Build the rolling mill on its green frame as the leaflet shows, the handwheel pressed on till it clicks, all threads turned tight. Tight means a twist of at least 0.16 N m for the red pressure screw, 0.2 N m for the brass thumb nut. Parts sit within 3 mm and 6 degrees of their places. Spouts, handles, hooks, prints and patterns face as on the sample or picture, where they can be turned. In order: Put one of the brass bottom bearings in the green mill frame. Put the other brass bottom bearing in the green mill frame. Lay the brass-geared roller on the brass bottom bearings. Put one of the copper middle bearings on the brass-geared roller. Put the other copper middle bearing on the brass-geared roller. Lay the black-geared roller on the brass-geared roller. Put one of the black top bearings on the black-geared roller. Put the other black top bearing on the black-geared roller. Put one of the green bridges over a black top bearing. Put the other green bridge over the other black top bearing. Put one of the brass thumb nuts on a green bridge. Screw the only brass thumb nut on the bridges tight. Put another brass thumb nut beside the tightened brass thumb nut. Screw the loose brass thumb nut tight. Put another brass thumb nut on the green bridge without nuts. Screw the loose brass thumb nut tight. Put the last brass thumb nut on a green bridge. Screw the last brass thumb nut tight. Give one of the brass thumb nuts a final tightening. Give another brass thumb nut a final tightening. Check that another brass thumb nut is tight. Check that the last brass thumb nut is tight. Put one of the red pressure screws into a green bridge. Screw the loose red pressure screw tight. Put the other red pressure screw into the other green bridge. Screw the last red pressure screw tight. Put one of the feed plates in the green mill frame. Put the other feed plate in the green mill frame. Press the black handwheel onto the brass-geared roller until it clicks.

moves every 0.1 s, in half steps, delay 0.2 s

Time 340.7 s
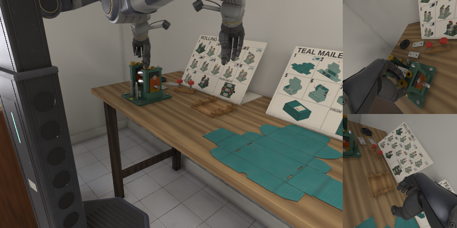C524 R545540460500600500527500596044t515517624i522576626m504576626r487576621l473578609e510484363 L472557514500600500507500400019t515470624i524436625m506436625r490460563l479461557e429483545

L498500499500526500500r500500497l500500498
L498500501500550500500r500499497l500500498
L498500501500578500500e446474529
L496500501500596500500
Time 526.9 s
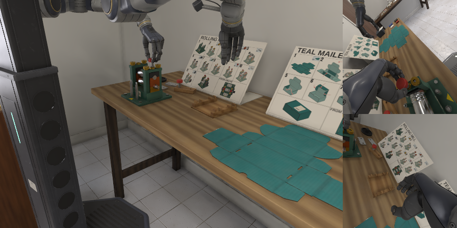C524 R545540460500600500527500596044t515517624i522576626m504576626r487576621l473578609e510483363 L478552519500600501447500585024t515473624i524435625m506434625r490457556l478458551e394498561

L500498500501606502500e604500469
L498498501500606500500
L499498498501594502500e591486461
Re503500503 L499498498501576502500
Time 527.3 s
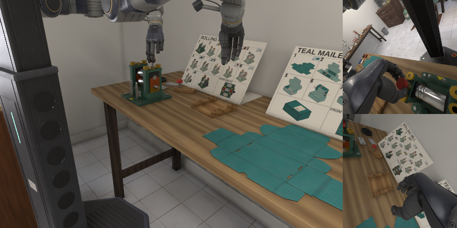C524 R545540460500600500527500596044t515517624i522576626m504576626r487576621l473578609e510483363 L478552520501600500523500597024t516473624i524435625m506434625r490457556l478458551e415499555

L498496499501550502500
L498498499501522502500t497487497
hold
Lt497489497i499507498m501507498
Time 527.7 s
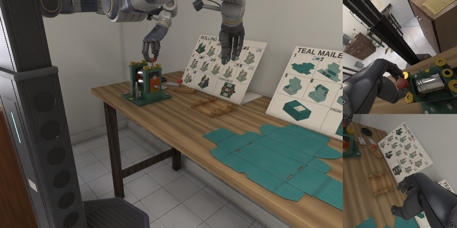C524 R545540460500600500527500596044t515517624i522576626m504576626r487576621l473578609e510483363 L478552520500600500565500576024t515473624i524435625m506434625r490457556l478458551e424496550

Lt498488497
L499498498500498500500t499494499i499503499m500504499
L499500498500494500500t501500500i500499500m499500500
L499500498500484500500t501502500i500498500m499499500
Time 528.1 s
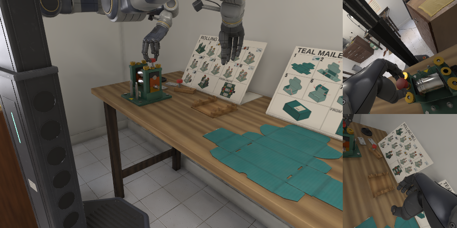C524 R545540460500600500527500596044t515517624i522576626m504576626r487576621l473578609e510483363 L478552520500600500566500575024t514473624i524435625m507434626r490457556l478458551e424496550

L498500499500472500500t500503500i500497500m499497500
L496500499500448500500t500504500i500497500m500496500
L496500501500418500500t500504500i500495500m500495500r500501502l500501502e427516534
L496500501499402498500r500501504l500502503e409512537
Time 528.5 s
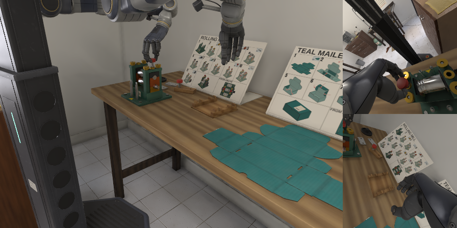C524 R545540460500600500527500596044t515517624i522576626m504576626r487576621l473578609e510483363 L478552519500600500556500583028t515476624i524432625m506432626r490457556l478458551e422497551

L496498499499398498500i499498500m501498499r500503505l501502506e401504533
L496498499500396500500r500501506l500500504e405492526
L496498499500396500500l500500503
L498498499499400498500r500499503l500500502e418470512
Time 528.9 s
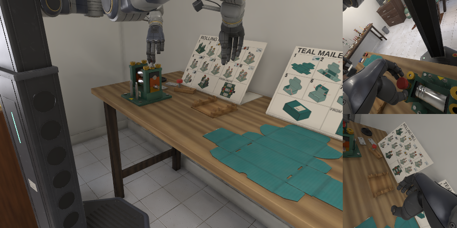C524 R545540460500600500527500596044t515517624i522576626m504576626r487576621l473578609e510483363 L478552520500600500481500598037t515479624i524427625m506427625r490460561l479460556e399498560

L498498499499406498500r500500502e440440503
L498500499499414498500e463408494
L498502499499428498500r500501501l501501501
L498498499500440500500
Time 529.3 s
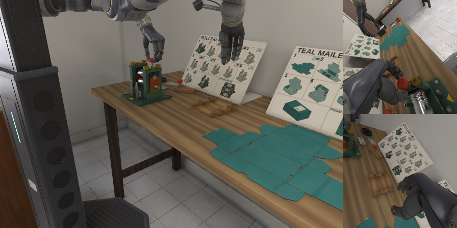C524 R545540460500600500527500596044t515517624i522576626m504576626r487576621l473578609e510483363 L478552520500600501420499560037t515480624i523427625m507427625r490459565l478460558e386485561

L498498499498446501500e515430481
L498500499498446501500e516466489
L498500499500442500500e512514505
L499498498499440498500e514542512
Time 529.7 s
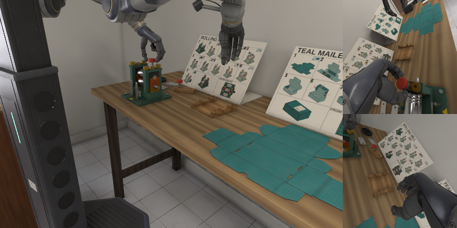C524 R545540460500600500527500596044t515517624i522576626m504576626r487576621l473578609e510483363 L478552520499600500402499519037t515480624i523427625m507427625r491460566l479461559e388471557

L500498500499436498500
L499498502502424499500
L500498500502412499500
L499498498499404498500e598510479
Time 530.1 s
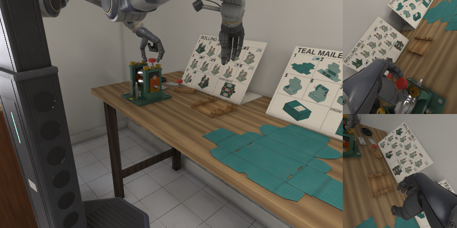C524 R545540460500600500527500596044t515517624i522576626m504576626r487576621l473578609e510483363 L478552520499600500404499473037t515480624i523427625m507427625r491460566l479461559e394478559

L500498500500398500500e609504468
L498498501501396502500
L498500499501396502500e596520459
L495502497501410502500e578496454
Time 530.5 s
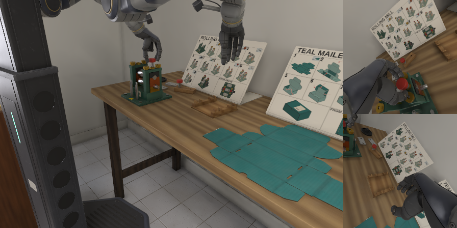C524 R545540460500600500527500596044t515517624i522576626m504576626r487576621l473578609e510483363 L478552520501600499439500421037t515480624i523427625m507427625r491460566l479461559e410479555

L495500497501428502500e557466454
L496498499500456500500e531468470
L496498499500484500500
hold
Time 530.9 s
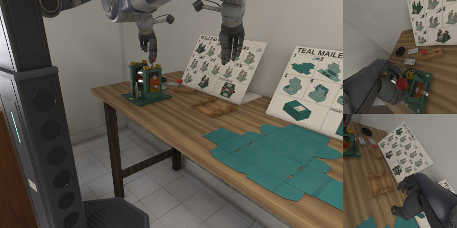C524 R545540460500600500527500596044t515517624i522576626m504576626r487576621l473578609e510483363 L478552519500600500505500400037t515480624i523427625m507427625r491460566l479461559e428477544

L498500501500500500500
Lt500497500i500503500m500502500
Lt500495500i500505500m500504500
L498498499t500495500i500505500m500504500
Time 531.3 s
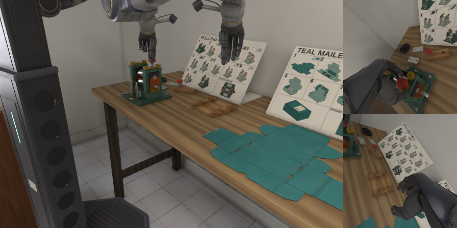C524 R545540460500600500527500596044t515517624i522576626m504576626r487576621l473578609e510483363 L478552520500600500509500400037t515479624i523427625m507427625r491460566l479461559e428477544

Lt500496500i500505500m500504500
Lt500496500i500505500m500504500
Lt500501500i500501500m500504500
Lt500497499i500502499m500501500
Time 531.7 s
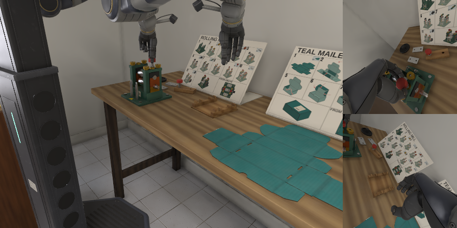C524 R545540460500600500527500596044t515517624i522576626m504576626r487576621l473578609e510483363 L478552519500600500508500400027t515475624i524433626m506432625r491460566l479461559e428477544

Lt501491498i499504499m500502499r500499499l500500499
Lt501488497i499506498m500503498r500500497l500500497
L496500499500502500500t501490498l501500497
L496498501500508500500t501490498m500504499r499500497
L496498501500518500500r499500497l501499498
L498498501500532500500t500489498r500500497l500500498
